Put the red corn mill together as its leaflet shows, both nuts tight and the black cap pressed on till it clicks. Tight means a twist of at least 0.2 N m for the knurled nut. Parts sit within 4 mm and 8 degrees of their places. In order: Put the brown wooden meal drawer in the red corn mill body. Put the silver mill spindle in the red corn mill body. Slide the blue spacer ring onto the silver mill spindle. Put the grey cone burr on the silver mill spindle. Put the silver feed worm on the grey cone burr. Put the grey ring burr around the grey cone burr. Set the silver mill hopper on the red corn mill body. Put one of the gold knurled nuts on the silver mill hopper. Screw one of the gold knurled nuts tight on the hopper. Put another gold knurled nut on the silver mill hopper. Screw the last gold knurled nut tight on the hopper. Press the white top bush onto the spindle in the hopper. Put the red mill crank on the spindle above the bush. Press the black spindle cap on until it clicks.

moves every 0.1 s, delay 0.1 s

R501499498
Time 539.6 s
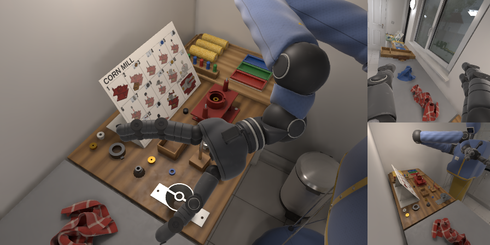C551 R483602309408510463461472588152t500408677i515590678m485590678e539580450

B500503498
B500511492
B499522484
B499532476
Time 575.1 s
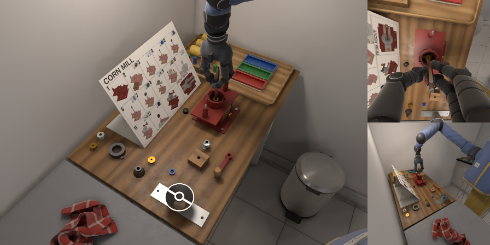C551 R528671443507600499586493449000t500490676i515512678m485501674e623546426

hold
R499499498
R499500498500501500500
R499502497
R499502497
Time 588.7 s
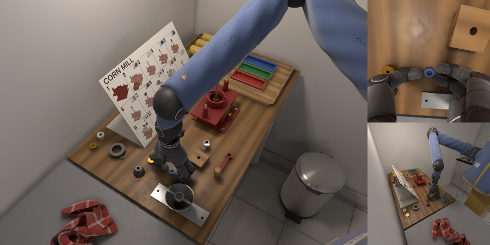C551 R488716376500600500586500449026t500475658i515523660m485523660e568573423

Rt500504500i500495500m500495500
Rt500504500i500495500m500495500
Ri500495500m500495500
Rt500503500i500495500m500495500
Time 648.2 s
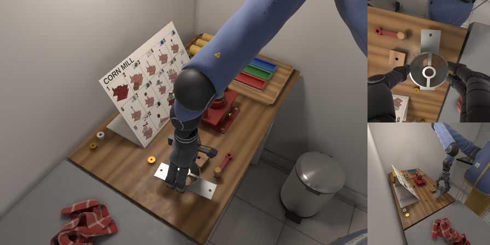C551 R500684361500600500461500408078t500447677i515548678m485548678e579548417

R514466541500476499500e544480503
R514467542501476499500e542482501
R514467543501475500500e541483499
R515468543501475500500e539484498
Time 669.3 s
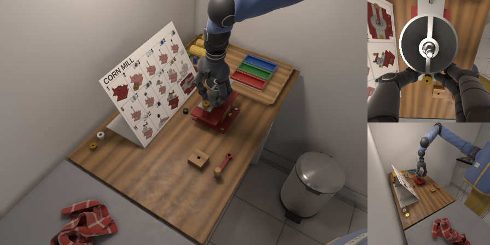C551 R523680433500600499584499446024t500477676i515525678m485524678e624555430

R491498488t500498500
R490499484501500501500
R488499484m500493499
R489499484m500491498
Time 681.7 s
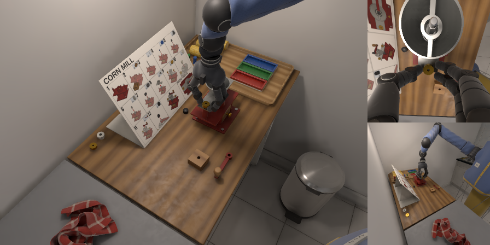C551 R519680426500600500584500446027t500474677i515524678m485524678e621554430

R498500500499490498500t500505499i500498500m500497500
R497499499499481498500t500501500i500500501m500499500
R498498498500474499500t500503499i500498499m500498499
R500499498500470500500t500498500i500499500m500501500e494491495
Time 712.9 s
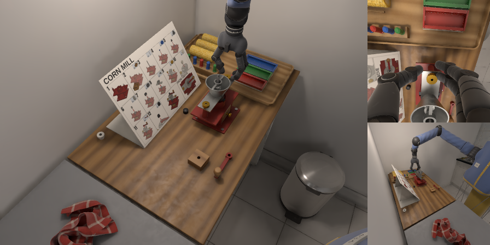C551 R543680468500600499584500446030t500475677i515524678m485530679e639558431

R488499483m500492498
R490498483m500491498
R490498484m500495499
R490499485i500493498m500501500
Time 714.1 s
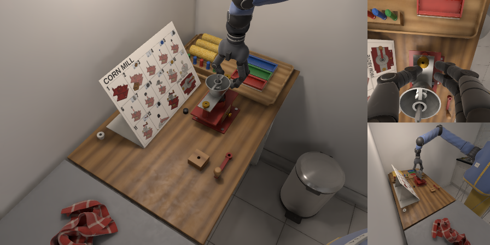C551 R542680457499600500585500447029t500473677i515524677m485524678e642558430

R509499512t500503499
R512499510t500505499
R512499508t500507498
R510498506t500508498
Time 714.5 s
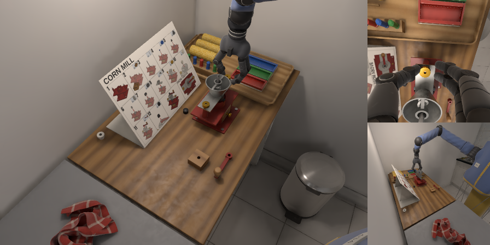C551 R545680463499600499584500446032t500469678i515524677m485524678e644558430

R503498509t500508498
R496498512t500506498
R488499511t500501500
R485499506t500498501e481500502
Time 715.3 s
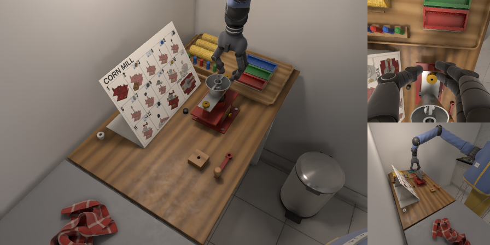C551 R543680468500600499584500446029t500475676i515524677m485530679e639558431

R488499483m500492499
R490499483m500491499
R490498484i500497500m500495499
R490498485i500493499m500501500
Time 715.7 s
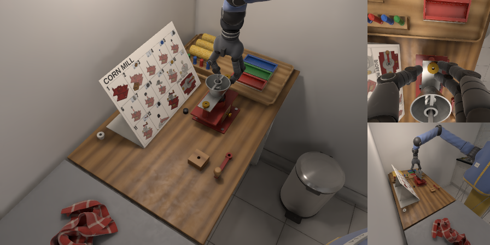C551 R539680462500600500584500446030t500474676i515530679m485523678e637558431

R497498486i500491499
R507498488i500491498e510500499
R516498492e516501499
R518498496i500501500m500501500e517502499
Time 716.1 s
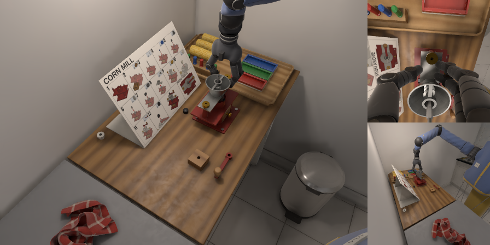C551 R538680456500600500584500446027t500474676i515523678m485524678e637558431

R512499502
R505498509
R502498513
R505499514
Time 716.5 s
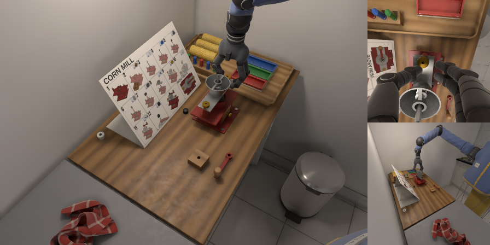C551 R542680457499600500585500447029t500472677i515524678m485524678e642558430

R509499512t500503499
R512499510t500505499
R512498507t500507499
R510498506t500508498
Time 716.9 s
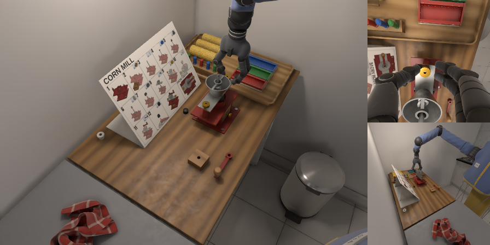C551 R545680463499600499584500446033t500469677i515524678m485524678e644558430

R503498509t500508498
R495498512t500507498
R488499511t500501500
R485499507t500498501
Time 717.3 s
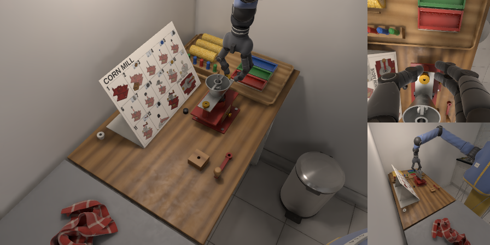C551 R547680467499600499584500446025t500477676i515524678m485524678e644559431

R488499497t500497501e487499501
R492498488t500497501
R490498484m500495499
R488499484t500499500m500493499
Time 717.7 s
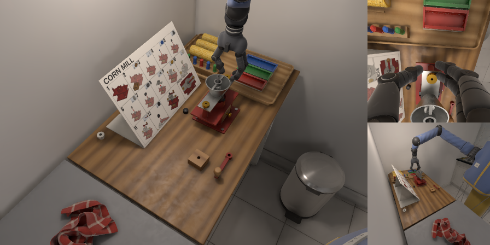C551 R543680468500600499584500446029t500475677i515524678m485530679e639558431

R488499483m500492498
R490498483m500491498
R490498484m500496499
R490498485i500493499m500501501
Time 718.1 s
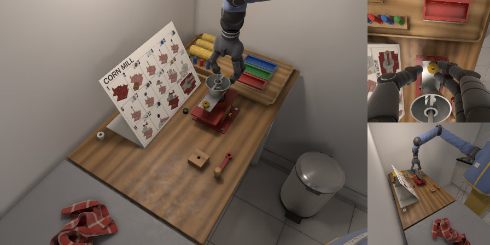C551 R539680462500600500584500446030t500474677i515530679m485523678e637558431

R497498486i500491498
R507498488i500491498
R516498491
R518498496i500501500m500501500e516501499
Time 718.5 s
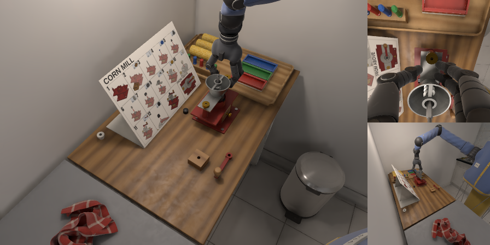C551 R538680456500600500584500446027t500474677i515523678m485523678e638558431

R512499503
R505499509
R503499512
R505499514
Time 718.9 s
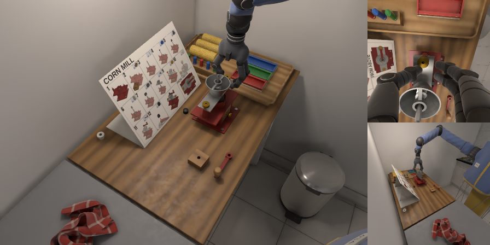C551 R542680458499600500585500447030t500472677i515524678m485524678e642558430

R509499512t500503499
R512499510t500505499
R513499508t500507499
R510499506t500508498
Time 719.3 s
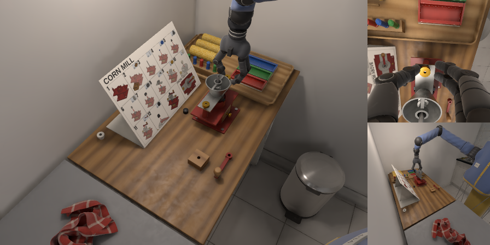C551 R545680463499600499584500446033t500469678i515524678m485524678e644559430

R503498508t500508498
R496498511t500507498
R495498508t500501500
Rt500498501
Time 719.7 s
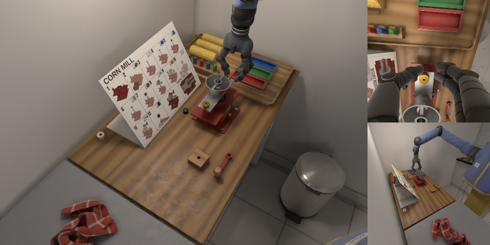C551 R547680467499600499584500446025t500477676i515524678m485524678e644559431

Rt500497501
hold
R499499499t500498500
R492499502
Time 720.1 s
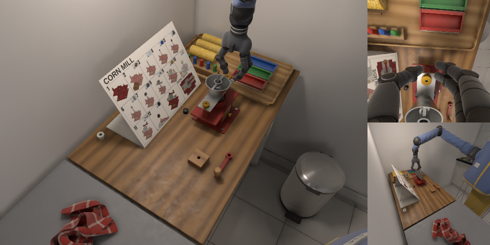C551 R547680468500600500584500446026t500475677i515524678m485524678e644559431

R487499504e483498501
R488498497e487499501
R491497489e494501501
R490499485m500495498
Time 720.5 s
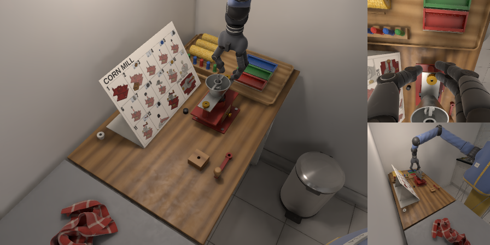C551 R543680469500600499584500446030t500474677i515524678m485529679e639558431

R488499484m500493498
R488499483m500491498
R490498483m500491498
R490498483
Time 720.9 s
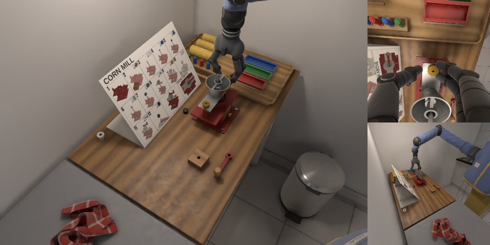C551 R539680463500600500584500446030t500474676i515528678m485526678e637558431

R490498485i500493499m500501500
R497498487i500492499
R508498488i500491498m500503501
R516498491
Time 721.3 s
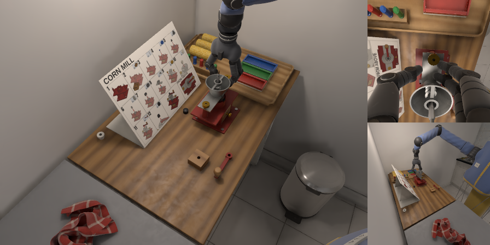C551 R537680457500600500584500446028t500474676i515525678m485523677e638558431

R518498496i500500499e516501499
R512499503i500502501
R504498509
R502499512
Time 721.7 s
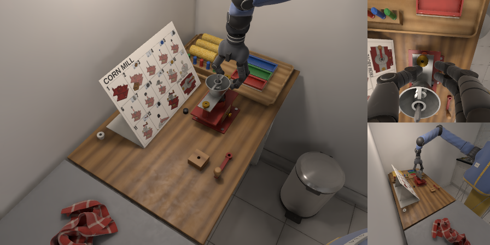C551 R543680456499600500584500446028t500473677i515523677m485524678e642558430

R505499514t500502500
R510499512
R512499510t500505499
R513499507t500507498
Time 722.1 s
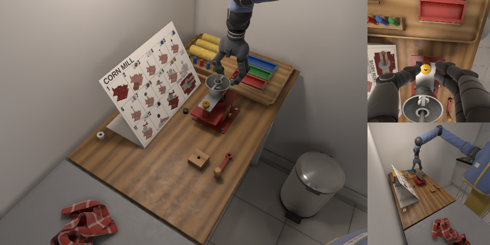C551 R544680462499600499585500447032t500469678i515524678m485524678e643558430

R510499506t500508498
R503498509t500509498
R495498512t500507498
R488499511t500501500
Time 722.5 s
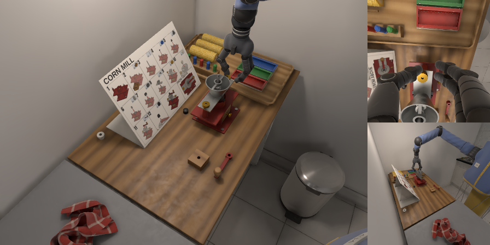C551 R548680466499600499584500446026t500475676i515524678m485524678e646559431

R485499507t500497501e481500502
R488498497e487497500
R492497488e494499500
R491498484m500495499
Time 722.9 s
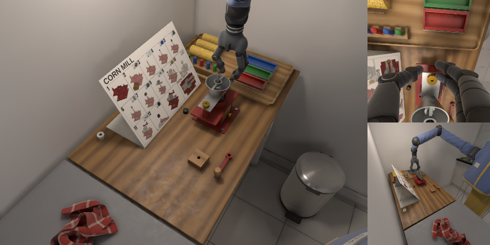C551 R543680469500600499584500446029t500475677i515524678m485529679e640558431

R488499484t500499500m500493499
R488499484m500492498
R490498483m500492498
R490498483i500497499
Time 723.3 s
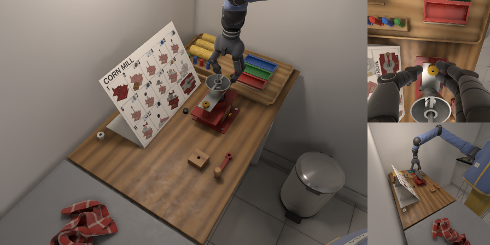C551 R539680463500600500584500446030t500474677i515527679m485525679e637558431

R490499485i500493498m500501500
R497499487i500492498
R507498488i500492498
R516498491m500502501
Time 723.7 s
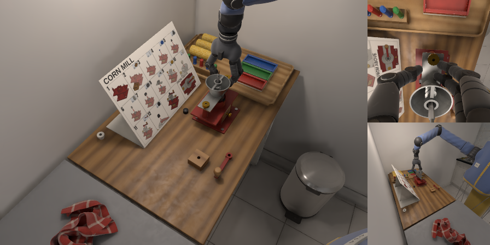C551 R537680457500600500584500446028t500474677i515527679m485523678e636558431

R518498496i500499500
R512499503i500502500m500501500
R505499509
R503499512e497500500
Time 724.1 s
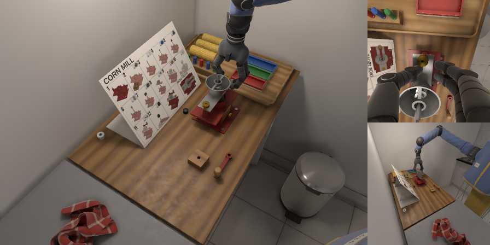C551 R543680456499600500584501446027t500474677i515523678m485525678e643559431

R505499513
R509499512t500503499
R512499511t500505498
R513499508t500507498
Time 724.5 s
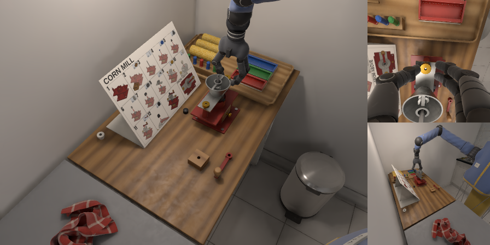C551 R544680461500600499585500447033t500469678i515524678m485525678e643558430

R510498506t500508498
R503498508t500508498
R495498512t500507498
R488498511t500501500
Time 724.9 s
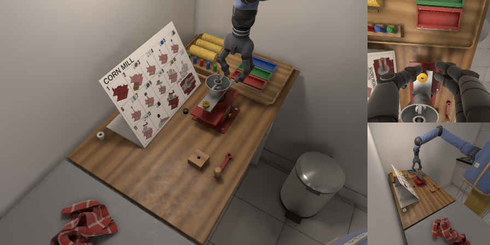C551 R548680466499600499584500446027t500475676i515524678m485525678e646559430

R485499507t500498501
R488499497t500497501
R492498489t500497501
R490498484m500495500
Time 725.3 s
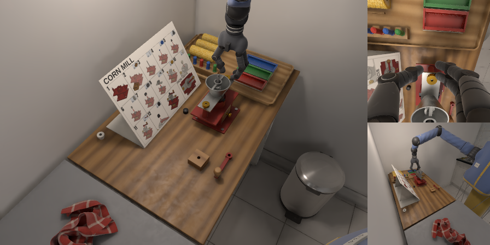C551 R543680469500600499584499446028t500476676i515524678m485529678e640559431

R487498484m500493499e491500501
R488499483e492498500
R491498483m500491498
R490498483i500496500m500495499
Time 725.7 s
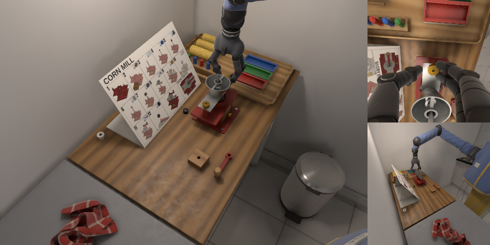C551 R539680463500600500584500446030t500474677i515528678m485526678e637558431

R490498485i500493499m500501500
R498498487i500492499
R508498488i500491498
R515498491i500495499
